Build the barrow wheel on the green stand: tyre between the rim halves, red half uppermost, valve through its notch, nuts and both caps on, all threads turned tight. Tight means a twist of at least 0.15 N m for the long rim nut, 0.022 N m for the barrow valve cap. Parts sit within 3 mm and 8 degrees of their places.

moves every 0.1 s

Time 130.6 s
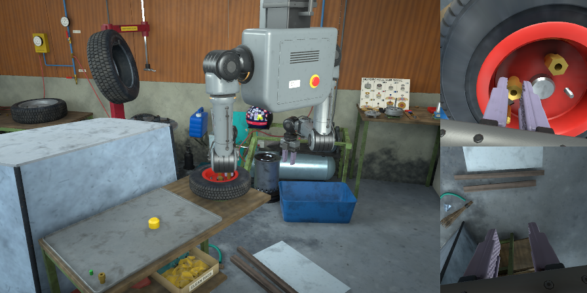C521 R590687672500600501567501426040e604624588 L508684631500600500400500503019e501626542

L500502499500555501500
L499502499500555500500
L499502499500555500500
L499501499500555501500
L499501500500555501500
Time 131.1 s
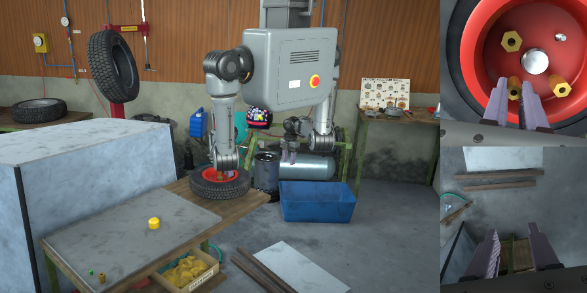C521 R590686672500600501567501426040e604624588 L508684631500600500452500588019e502625545

L499501500500555501500
L499501500500555501500e497498516
L499501500500554501500e497498512
L499501500501554501500e496500504
L499501500501555500500e496500501
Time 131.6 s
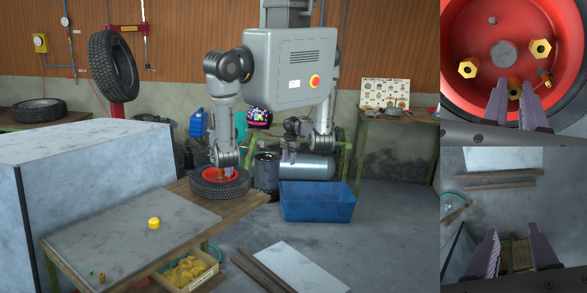C521 R590687672500600501567501426040e604624588 L508685631500600500551500586019e503625551

L499501500500555500500e496500499
L499501500500555500500e496500499
L499501500501555500500e497501500
L499501500501554500500e497501499
L499501500500550500500e497500499
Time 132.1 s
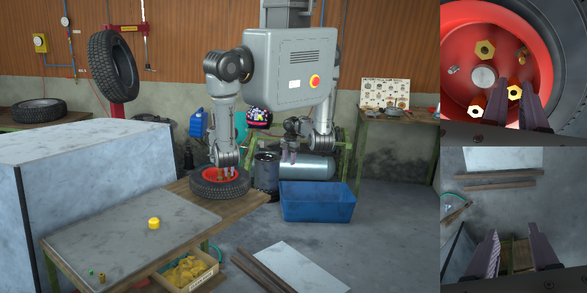C521 R590687672500600501567501426040e604624588 L508685631500600500600500500019e503625551

L500501500500532500500
hold
L500501500500502500500
hold
L500501500500500500510
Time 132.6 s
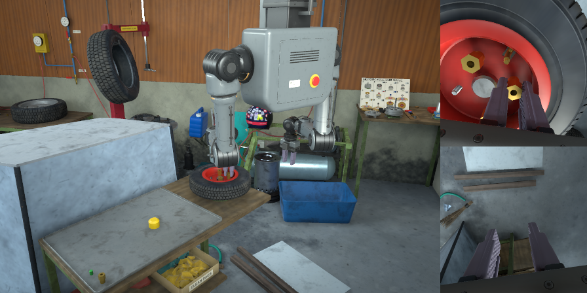C521 R590687672500600501567501426040e604624588 L508685631500600500596500472019e503624552

L500501500500500500507
hold
hold
hold
hold
L499498501
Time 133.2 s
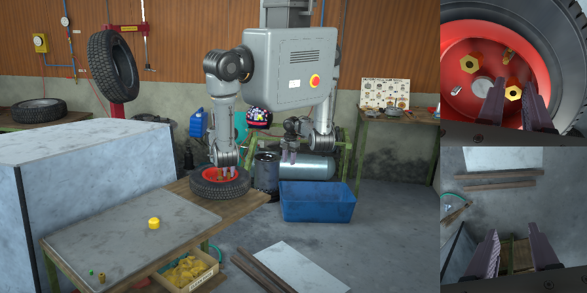C521 R590687672500600501567501426040e604624588 L508685631500600500596500472026e502624552

L499492501
L500487500501496500500e517501494
L501491499500476500500e509502489
L500497499499456500500
L499499500500447500500
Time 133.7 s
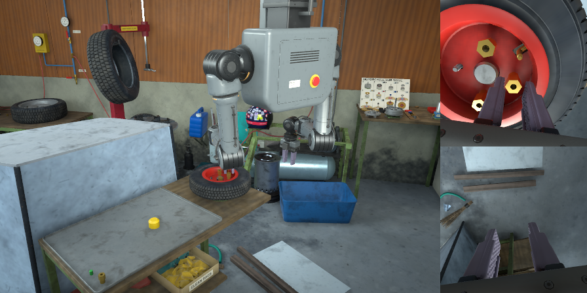C521 R590686672500600501567501426040e604624588 L508681631500600500599500517026e507625548

L499500500500446501500
L500500500500446500500
L500500500501446500500
L500500500500446500500
L500501500500446500500
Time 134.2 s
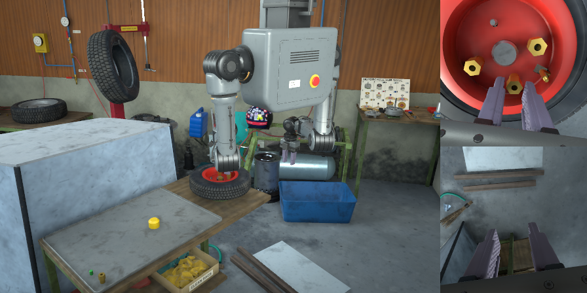C521 R590687672500600501567501426040e604624588 L508681631500600500535500594026e504625543

L501500501500446500500
L500500500500445500500
L500500500500445500500
L500500500500446500500
L499500500500446500500
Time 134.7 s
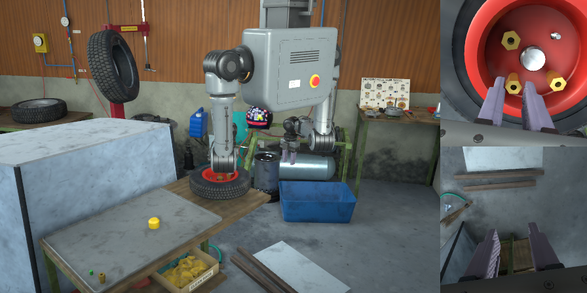C521 R590687672500600501567501426040e604624588 L508681631500600500436500577026e501625541

L500500500500446500500
L500500500500446500500
L500500500500446500500
L500500500499446500500
L500500500499446500500
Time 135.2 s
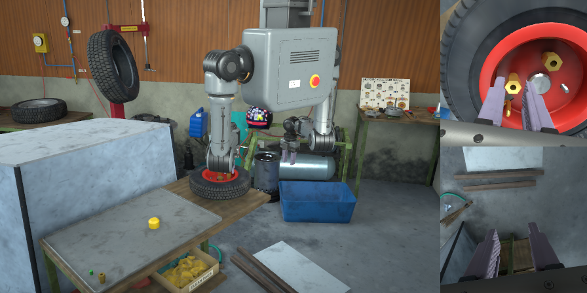C521 R590687672500600501567501426040e604624588 L508681631500600500401500483026e498625542

L500500500500446500500
L500500500500446500500
L500500500500446500500
L500500500500445500500
L500500500500445500500
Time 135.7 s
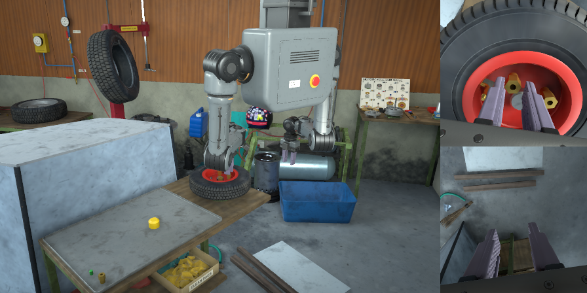C521 R590687672500600501567501426040e604624588 L508681631500600500466500406026e495625546

L500500500500446500500
L501500500500446500500
L500500500500446500500
L500500500500446500500e496499509
L500500500500446500500e498500504
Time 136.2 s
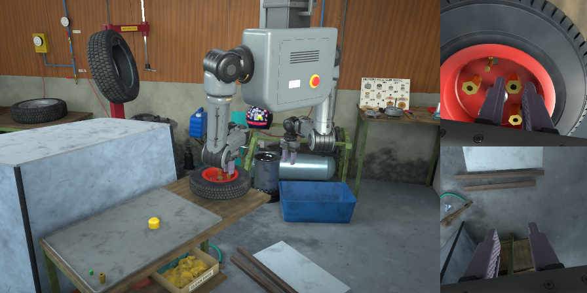C521 R590687672500600501567501426040e604624588 L508681631500600500564500423026e494624552

L500500500500446500500e499500502
L500501500500449500500e501500500
L500507501500469500500
L500512500500489500500e517501494
L501510499
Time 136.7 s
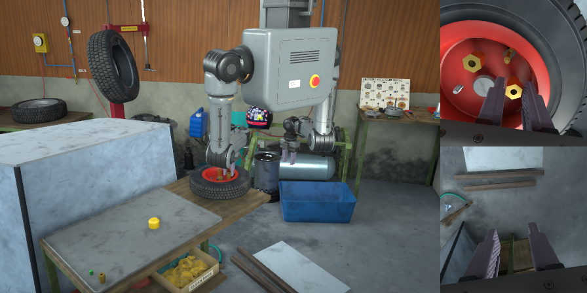C521 R590686672500600501567501426040e604624588 L508684631500600500596500472026e498625551

hold
hold
L499499501500500500484
hold
hold
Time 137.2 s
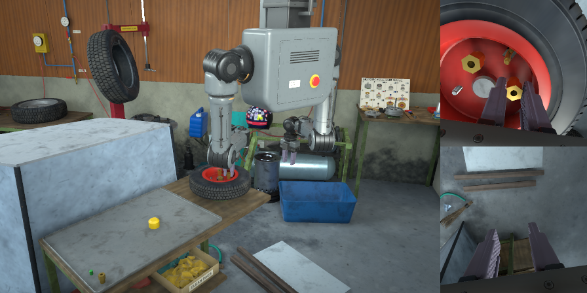C521 R590687672500600501567501426040e604624588 L508685631500600500596500472020e499625550

hold
L500500500500504500500
L500500500500524500500
L500500500500544500500
L500500500500553500500
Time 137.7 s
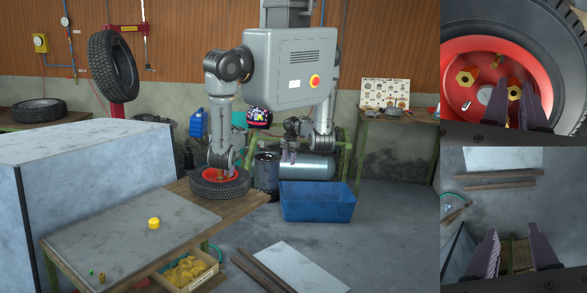C521 R590687672500600501567501426040e604624588 L508685631500600500574500433019e499625548

L500500500500555500500
L500500500500555500500
L500500500500554500500
L499500500500554501500
L499500500500555501500
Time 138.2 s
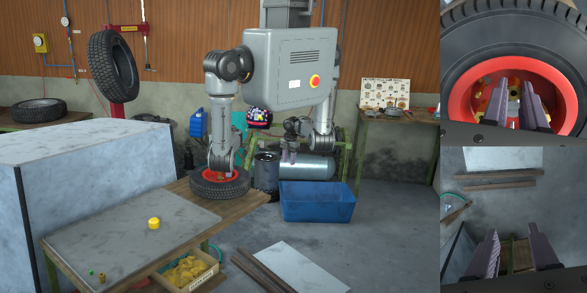C521 R590687672500600501567501426040e604624588 L508685631500600500479500402019e499625543

L499500500500555500500
L500500500500554500500
L500500500500554500500
L499500500500554500500
L499500500500554500500
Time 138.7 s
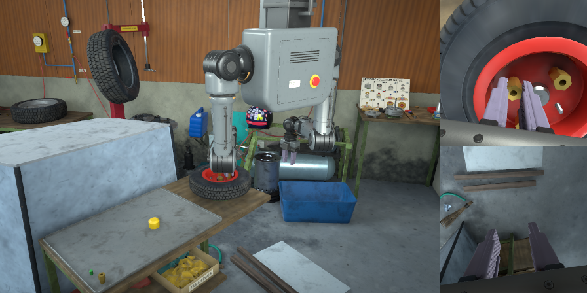C521 R590687672500600501567501426040e604624588 L508685631500600500405500469019e500625541

L499500500500554500500
L500500500501555500500
L500500500501555500500
L500500500500554500500
L500500500500554500500
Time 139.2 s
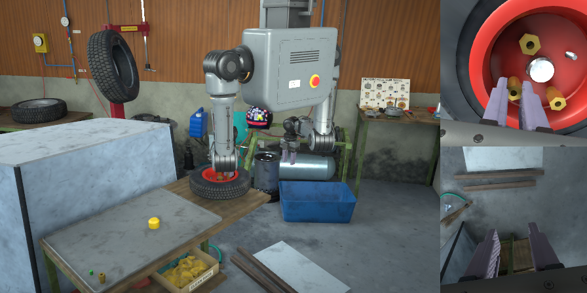C521 R590687672500600501567501426040e604624588 L508685631500600500426500567019e501625543

L499500500500554500500
L500500500500554500500
L500500500500554500500
L500500500500555500500
L500500500501555500500
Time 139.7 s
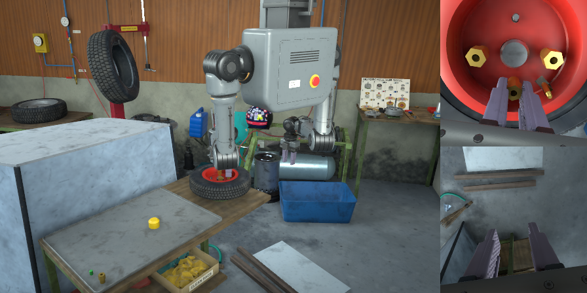C521 R590687672500600501567501426040e604624588 L508685631500600500522500598019e502625547

L500499500501554500500
L500499500500554500500e500499508
L500499500500554500500
L499499500501554500500e500500501
L499499500501554500500e500501497
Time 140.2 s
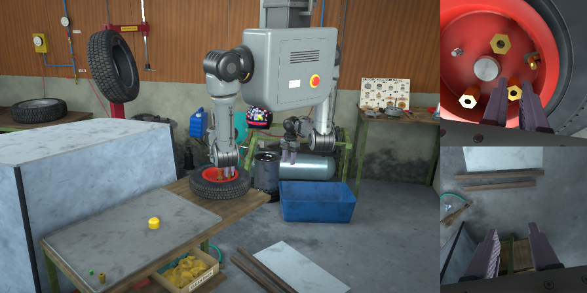C521 R590687672500600501567501426040e604624588 L508685631500600500595500531019e503624552

L499499500500555500500e500501498
L500499500500551500500e500500498
L499499499500531500500
L499499499500511500500
hold
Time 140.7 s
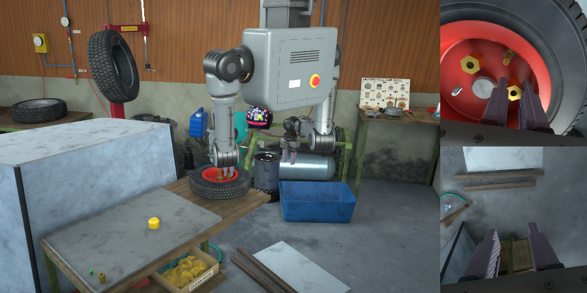C521 R590686672500600501567501426040e604624588 L508685631500600500596500471019e502624551

hold
L499499500500499500510
L499499500500499500507
hold
hold
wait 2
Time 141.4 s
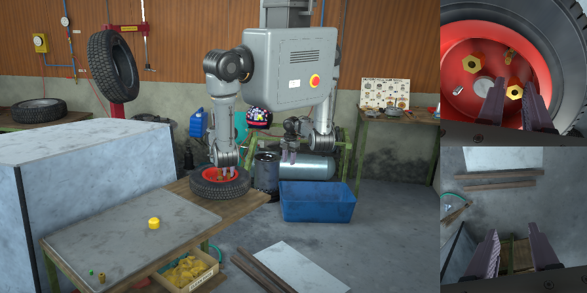C521 R590687672500600501567501426040e604624588 L508685631500600500596500472026e503624551

L501497500
L501490500
L500489499500487500500
L500495499500465500500
L499499500500451500500
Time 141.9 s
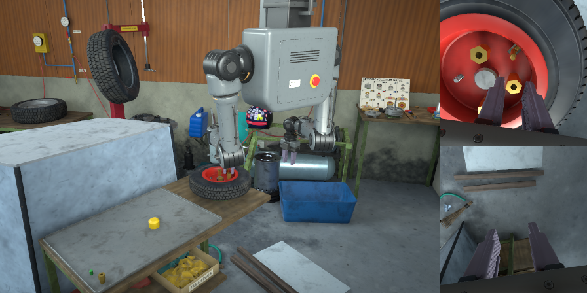C521 R590687672500600501567501426040e604624588 L508681631500600500600500497026e507624550

L500500500500446500500
L500500500500445500500
L500500500500446500500
L500500500500446500500
L500500500500446500500
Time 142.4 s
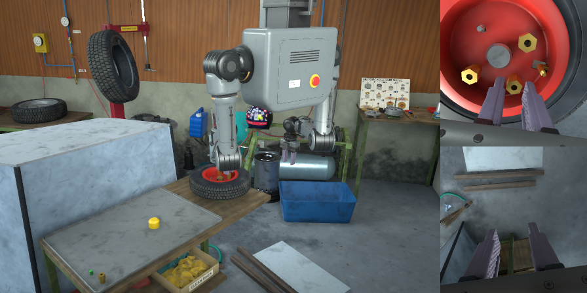C521 R590687672500600501567501426040e604624588 L508681631500600500553500585026e504625544

L500500500500446500500
L501500500500446500500
L500500500500446501500
L500500500500446500500
L499500500500445500500
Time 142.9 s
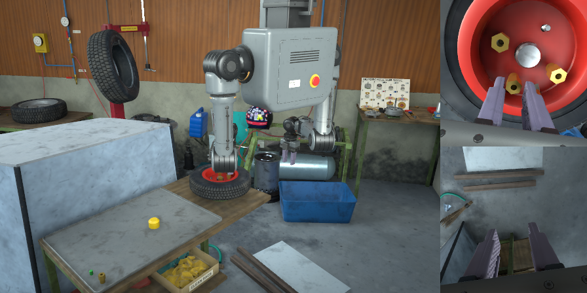C521 R590687672500600501567501426040e604624588 L508681631500600500454500589026e501625541

L500500500500445500500
L500500501500446500500
L500500500500446500500
L500500499500446500500
L500500500500446500500
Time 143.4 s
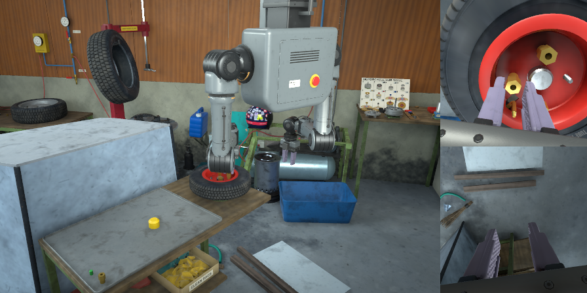C521 R590687672500600501567501426040e604624588 L508681631500600500400500504026e498625541

L500500500500446500500
L500500500500446500500
L500500500500446500500
L500500501500446500500
L500500500500446500500
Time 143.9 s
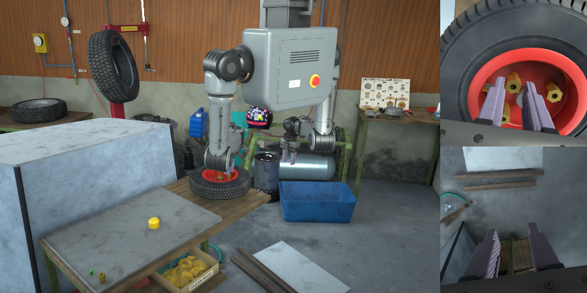C521 R590687672500600501567501426040e604624588 L508681631500600500447500415026e496625545

L500500500500446499500e496499513
L500500500500446500500
L501500500500445500500
L500500500500445500500e497498509
L500500500500446500500e499499505
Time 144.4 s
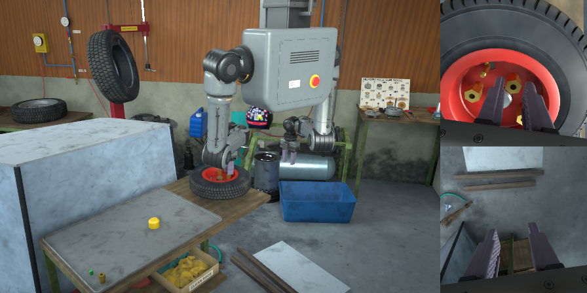C521 R590686672500600501567501426040e604624588 L508681631500600500547500412026e494625552

L500500500500446500500e499500501
L500500500500446500500e500500500
L499504500500458500500
L499510500500480500500
L501512500
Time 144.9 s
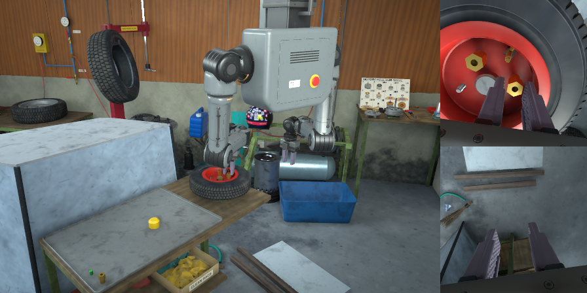C521 R590687672500600501567501426040e604624588 L508683631500600500596500472026e497624552

hold
L500501500500500500500
hold
L500500500500500500484
hold
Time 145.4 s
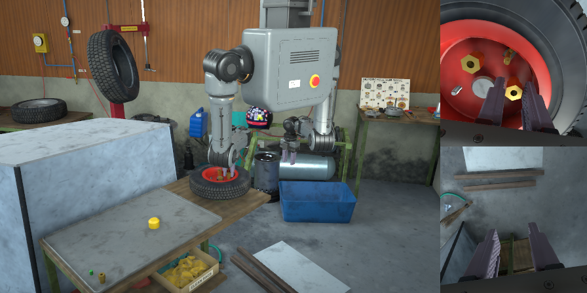C521 R590687672500600501567501426040e604624588 L508685631500600500596500472026e499625552

hold
hold
hold
hold
L500500500500513500500
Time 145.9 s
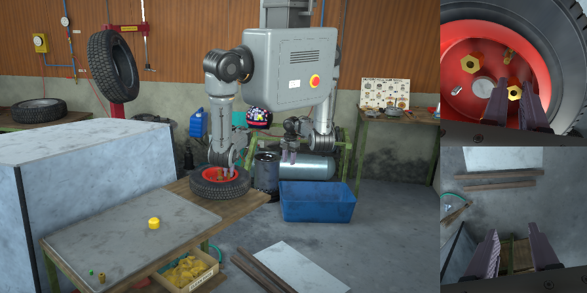C521 R590687672500600501567501426040e604624588 L508685631500600500596500472019e499625552

L500500500500535500500
L500500500500550500500
L500500500500554500500
L500500500500554500500
L500500500500554500500
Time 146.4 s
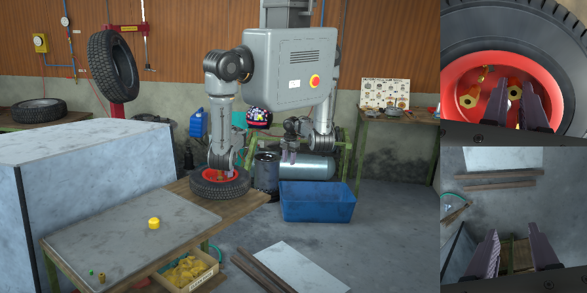C521 R590687672500600501567501426040e604624588 L508685631500600500531500405019e499625546

L500500500500555500500
L500500500500555500500
L500500500500554500500
L500500500500554500500
L500499500500554500500
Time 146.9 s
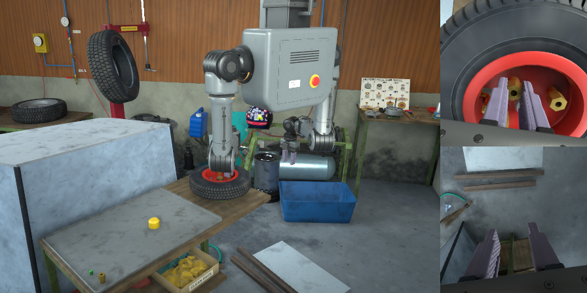C521 R590687672500600501567501426040e604624588 L508685631500600500433500426019e499625542

L500499500500554500500
L500499500500554500500
L500499500501554500500
L500499499501554500500
L500499499500555500500
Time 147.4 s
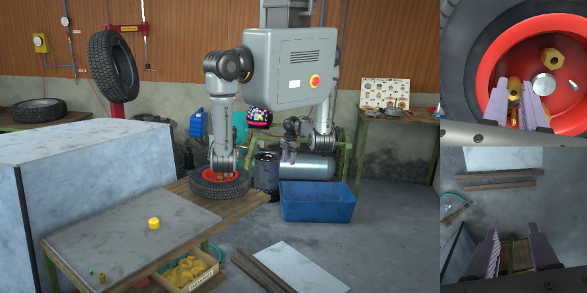C521 R590686672500600501567501426040e604624588 L508685631500600500402500521019e500625541

L500499499500555500500
L499499499500554500500
L499499500500554501500
L499499500500554501500
L499499500500554500500
